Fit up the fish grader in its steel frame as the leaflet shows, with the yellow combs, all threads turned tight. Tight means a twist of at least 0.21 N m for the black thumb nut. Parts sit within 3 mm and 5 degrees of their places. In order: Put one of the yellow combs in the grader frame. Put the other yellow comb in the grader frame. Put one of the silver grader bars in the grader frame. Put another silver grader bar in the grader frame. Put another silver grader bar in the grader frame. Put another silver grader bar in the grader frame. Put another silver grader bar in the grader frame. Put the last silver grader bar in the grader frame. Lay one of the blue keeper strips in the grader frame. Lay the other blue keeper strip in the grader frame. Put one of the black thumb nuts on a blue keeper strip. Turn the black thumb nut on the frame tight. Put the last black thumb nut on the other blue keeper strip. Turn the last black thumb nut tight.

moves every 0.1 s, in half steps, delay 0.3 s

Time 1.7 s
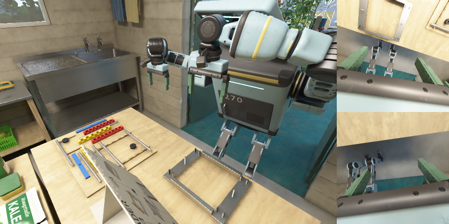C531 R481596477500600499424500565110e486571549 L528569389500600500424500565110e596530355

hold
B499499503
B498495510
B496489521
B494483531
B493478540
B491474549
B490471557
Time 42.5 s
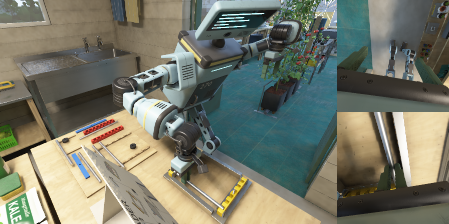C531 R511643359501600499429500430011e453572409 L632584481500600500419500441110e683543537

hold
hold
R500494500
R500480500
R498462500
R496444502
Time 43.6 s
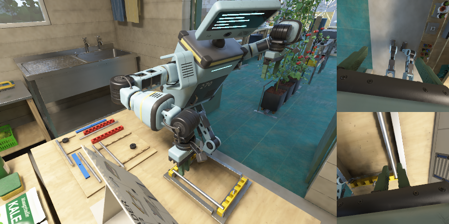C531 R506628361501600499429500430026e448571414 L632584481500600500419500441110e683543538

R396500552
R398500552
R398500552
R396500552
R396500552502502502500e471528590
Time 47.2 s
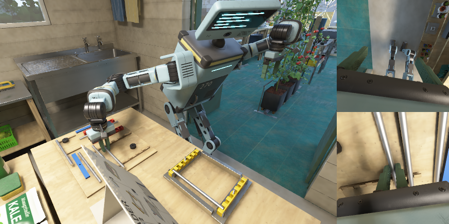C531 R419645406500600500428500431011e423592483 L632584481500600500419500441110e683543538

R500480500
R502460500
R504442498
R513432495
R538432484
R565444470
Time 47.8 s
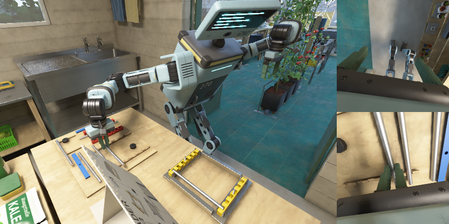C531 R419640406500600500428500431011e423591483 L632584481500600500419500441110e683543538

R588468460500498500500
R605490456500498500500
R609500452e501486430
R609500452
R611500455
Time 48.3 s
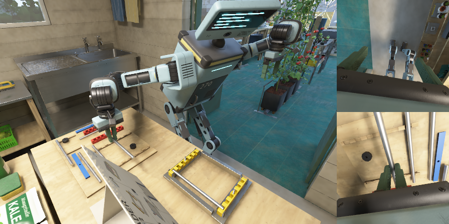C531 R439626398500600500428500430011e422587471 L632584481500600500419500441110e683543537

R609500452
R609500452
R609500452500498500500
R609504452e542468402
R607508452e545464408
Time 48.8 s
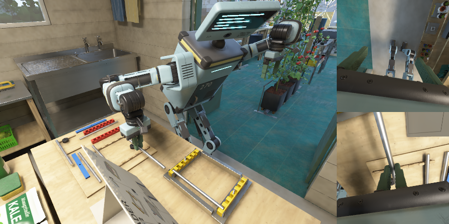C531 R466626386500600500428500430011e424584453 L632584481500600500419500441110e683543537

R601512456
R592514461
R582514464
R574516467
R563514472
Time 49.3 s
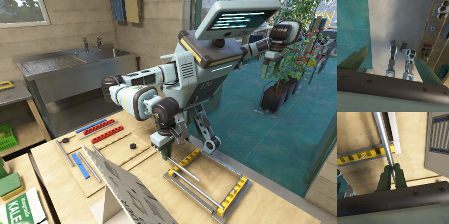C531 R495628373499600500429500430011e436576426 L632584481500600500419500441110e683543537

R551512477
R538510484
R529506487
R517502494
R504502498
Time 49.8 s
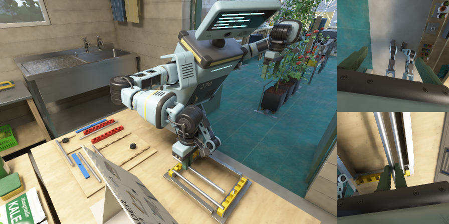C531 R513632365500600500429500430011e450571411 L632584481500600500419500441110e683543537

hold
hold
R500512500500500498500
R500526500
R500534500498500498500
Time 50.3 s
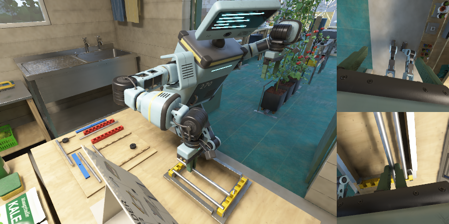C531 R516633364500600500429500430011e453571409 L632584481500600500419500441110e683543537

R500532500
R500522500
R500514500
R500512500
R500512500
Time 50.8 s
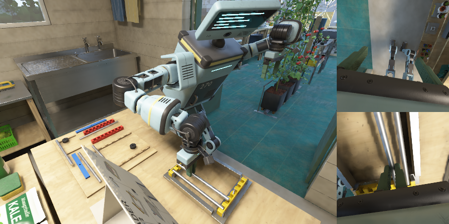C531 R516640364501600499429500430011e453572409 L632584481500600500419500441110e683543538

R502510500
R502508500
R500508500e502494496
Re502490498
R500502500
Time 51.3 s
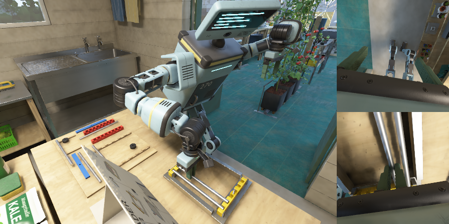C531 R516643364501600499429500430011e454572408 L632584481500600500419500441110e683543538

hold
hold
hold
R500502500500500500510
R500502500500500500507
hold
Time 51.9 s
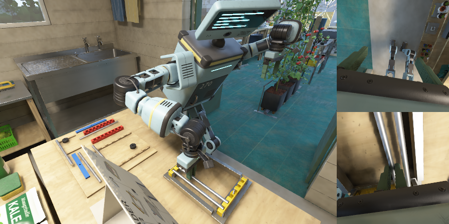C531 R516644364501600499429500430011e454571408 L632584481500600500419500441110e683543537

hold
R498490500
R498470500
R498450502
R494434503
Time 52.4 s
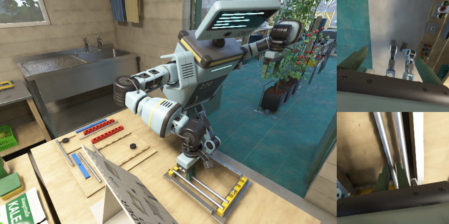C531 R516644364501600499429500429018e454571408 L632584481500600500419500441110e683543538

R471432509500500500508
R440442520
R413462530
R396484536
R388496539
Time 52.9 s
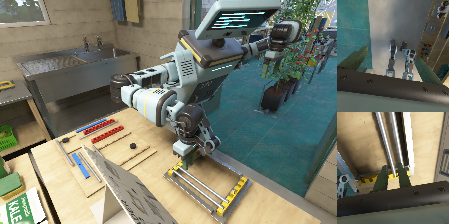C531 R511629365501600499429500430026e450569411 L632584481500600500419500441110e683543538

R385500541
R386500539e453542586
R386500539
R384500539502502502500
R386500539e474522584
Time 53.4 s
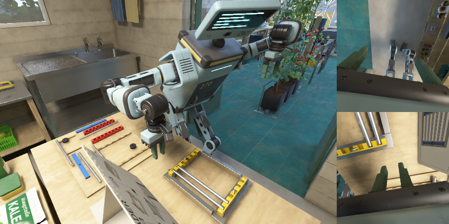C531 R479625377502600499429501430026e431583437 L632584481500600500419500441110e683543538

R386502539e478504578
R384504539e483500575
R388508537e487502571
R394510536e490490561
R404512533500500502500e493486552
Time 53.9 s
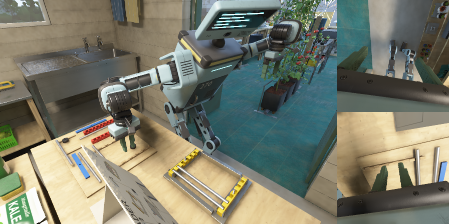C531 R450626387501600500428501430026e424588456 L632584481500600500419500441110e683543538

R413512530e496492544
R427514523e499500530
R440512520e500502524
R452510515e499496514
R460508514e499498510
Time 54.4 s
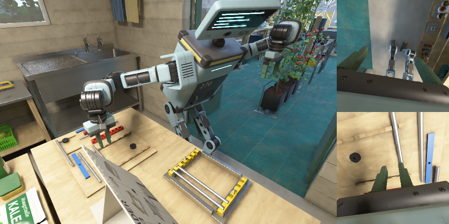C531 R423629396501600500428500430026e422587472 L632584481500600500419500441110e683543538

R475504508
hold
hold
hold
R500500500
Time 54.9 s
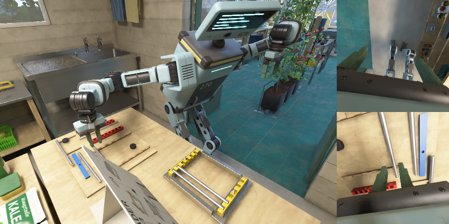C531 R413631400501600500428500430026e422587476 L632584481500600500419500441110e683543537

R500502500
R500516500
R500532500
R500542500
R500544500
R500540502
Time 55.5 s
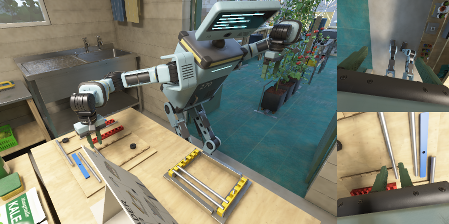C531 R413635400500600500428500430026e422588476 L632584481500600500419500441110e683543537

R502532502
R502524500
R500516498
R500508500
hold
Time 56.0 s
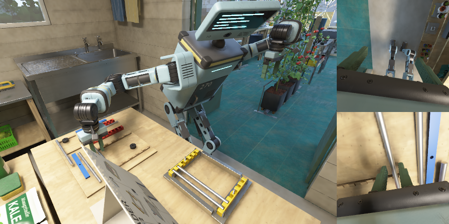C531 R413644400500600500428500430026e423591477 L632584481500600500419500441110e683543537

R500500500
R500500500500500500474
hold
hold
hold
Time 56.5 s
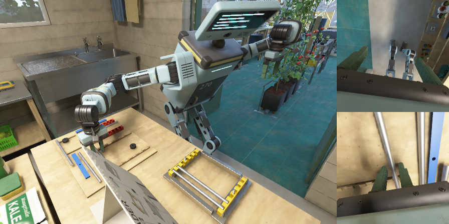C531 R413645400500600500428500430020e423591477 L632584481500600500419500441110e683543537

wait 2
R500478500
R500456498
R506438499
R518428498
R549432495
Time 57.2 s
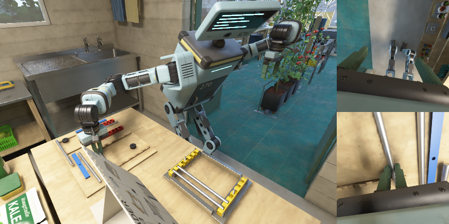C531 R413644400500600500428500430011e423591477 L632584481500600500419500441110e683543537

R581448490
R606472486
R622490484e502498464
R624500484e502496458
R626502482e503492448
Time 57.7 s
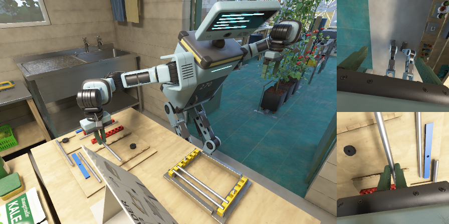C531 R426626398500600500428500430011e422587473 L632584481500600500419500441110e683543537

R627502480
R623500476
R620500470
R620502466500498500500
R619502457
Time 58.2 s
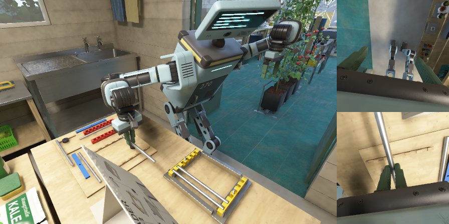C531 R457626394500600500428500430011e423586461 L632584481500600500419500441110e683543537

R615502451
R609506450500500498500
R601510454
R588514458
R578516463
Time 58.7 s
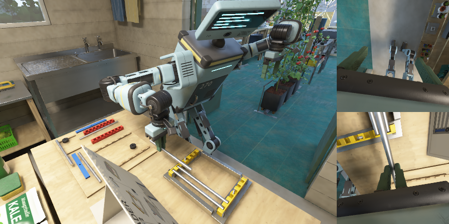C531 R490626383499600500429499430011e432579433 L632584481500600500419500441110e683543537

R565518468
R555516473e546494460 Le500500500
R542514478
R530512485
R515504491
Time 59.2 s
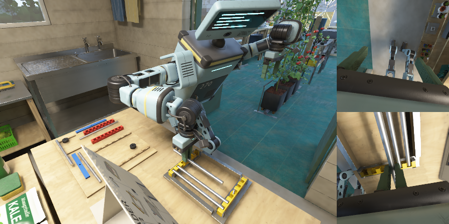C531 R515630371500600500429500430011e451571411 L632584481500600500419500441110e683543537

hold
hold
hold
R500500500
R500508500
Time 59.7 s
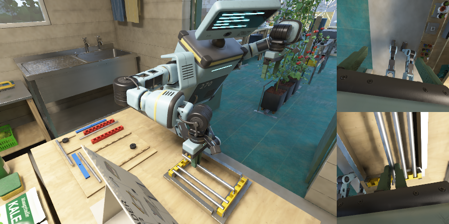C531 R521632369500600500429500430011e455571408 L632584481500600500419500441110e683543537

R500522500
R500530500498500498500e500498498
R500532500
R500526502
R500520502
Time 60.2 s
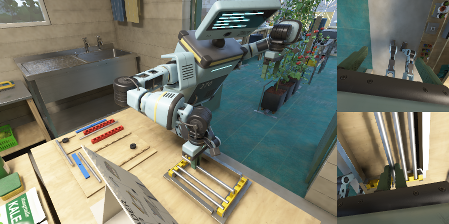C531 R521636369500600500429500430011e455571408 L632584481500600500419500441110e683543538

R500514500
R500512500
R500510500
R500510500
R500508500
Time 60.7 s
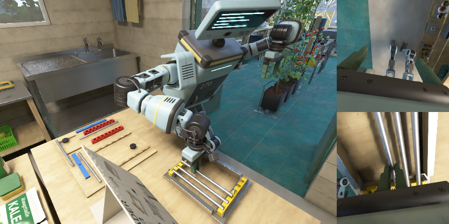C531 R521642369501600499429500430011e455571408 L632584481500600500419500441110e683543538

R500506500
Re502492496
hold
hold
hold
